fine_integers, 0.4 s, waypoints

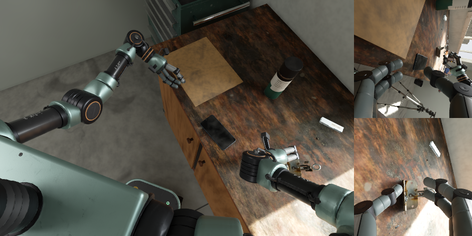R 423 -488 104, 54 -53 -65, 20 -67 71, 34, tips 0 -26 146, 12 25 147, -12 25 147. L 589 -43 90, -16 -84 -52, -9 -51 86, 34, tips 0 26 146, 12 -25 147, -12 -25 147. Camera 125 -215 829, 38 15 -91, 34 -94 -2
42285,-48783,10350,22941,5204,5772,3436,0,-2641,14589,1151,2505,14655,-1152,2505,14655,58938,-4308,9041,21067,-1893,-1139,3433,0,2649,14593,1152,-2494,14660,-1152,-2494,14660

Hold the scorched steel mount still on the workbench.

38192,-48996,8129,23770,4462,3868,3423,0,-2639,14594,1151,2457,14690,-1151,2457,14690,58980,-4276,9005,21068,-1874,-1141,3402,0,2648,14599,1152,-2474,14698,-1152,-2474,14698
